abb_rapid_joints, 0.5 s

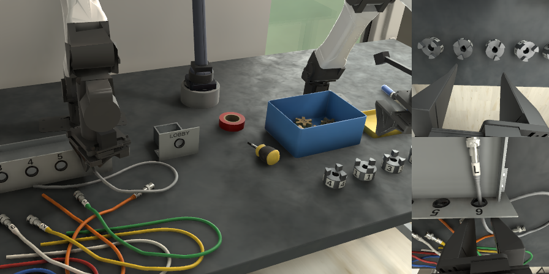R joints 3 3 121 55 90 -16, 294 -297 37, 3 1 -100, -33 94 0, 25. L joints 1 29 71 84 90 0, 397 294 113, -7 -1 -100, 2 100 -1, 75. Camera 1107 -322 591, -82 25 -52, 27 96 5
T_ROB_R: MoveAbsJ [3.4,2.6,121.1,54.7,89.5,-16.0], vmax, fine, tool0;
T_ROB_R: g_MoveTo 25.3;
T_ROB_L: MoveAbsJ [0.7,28.6,71.4,83.9,89.5,-0.3], vmax, fine, tool0;
T_ROB_L: g_MoveTo 75.0;

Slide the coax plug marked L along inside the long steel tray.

T_ROB_R: MoveAbsJ [2.9,-4.1,116.1,63.4,88.8,-17.1], vmax, fine, tool0;
T_ROB_R: g_MoveTo 25.2;
